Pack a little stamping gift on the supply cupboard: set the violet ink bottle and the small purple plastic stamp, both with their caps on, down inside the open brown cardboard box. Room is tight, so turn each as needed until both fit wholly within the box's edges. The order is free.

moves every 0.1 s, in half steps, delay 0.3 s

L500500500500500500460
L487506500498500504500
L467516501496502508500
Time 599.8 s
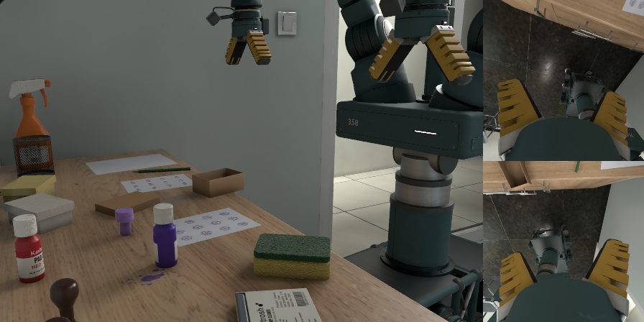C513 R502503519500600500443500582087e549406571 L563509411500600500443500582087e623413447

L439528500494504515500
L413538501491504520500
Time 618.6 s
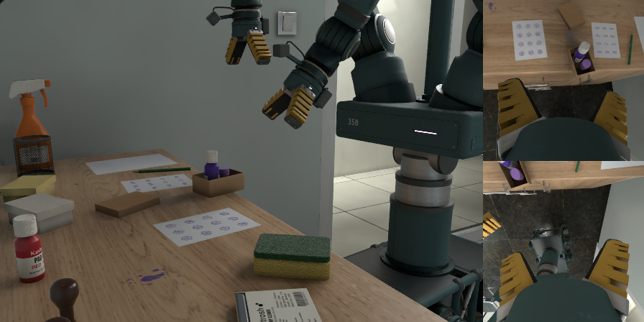C513 R502503519500600500443500582087e549406571 L518529463440578482472500596087e592423454

hold
hold
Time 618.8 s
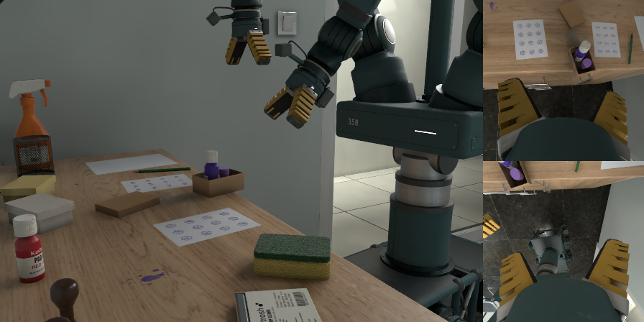C513 R502503519500600500443500582087e549406571 L518529463440578482472500596087e593422454

hold
hold
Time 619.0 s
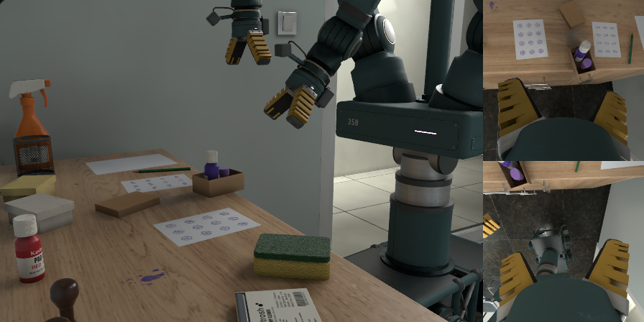C513 R502503519500600500443500582087e549406571 L518529463440578482472500596087e593422454

hold
hold
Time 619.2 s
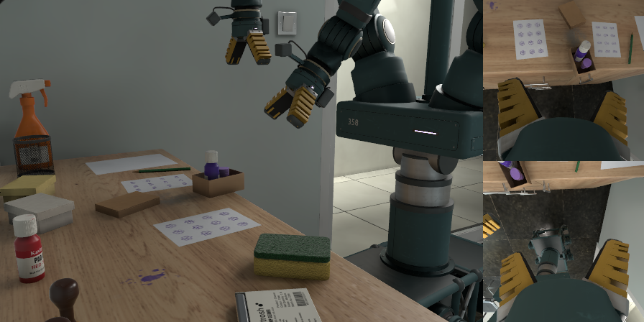C513 R502503519500600500443500582087e549406571 L518529463440578482472500596087e593422454

hold
hold
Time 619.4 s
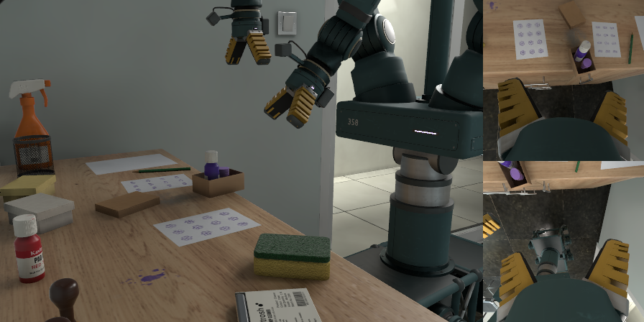C513 R502503519500600500443500582087e549406571 L518529463440578482472500596087e593422454

hold
hold
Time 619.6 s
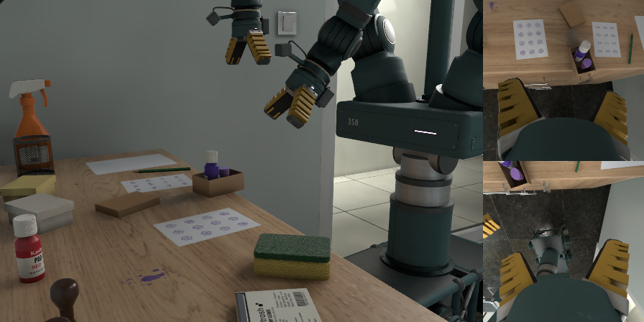C513 R502503519500600500443500582087e549406571 L518529463440578482472500596087e593422454

hold
hold
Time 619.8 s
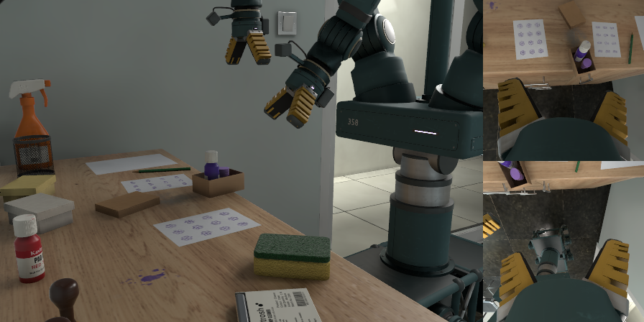C513 R502503519500600500443500582087e549406571 L518529463440578482472500596087e593422454

done
